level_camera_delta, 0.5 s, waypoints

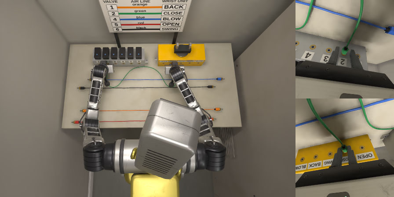R 153 1121 500, 0 80 61, -100 1 0, 17. L -256 1122 496, -1 85 53, -100 0 -2, 34. Base. Camera 2001, 0 97 25, 100 0 0

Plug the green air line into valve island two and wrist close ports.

R500500499504500501483 L500501502500500500500 B501500500
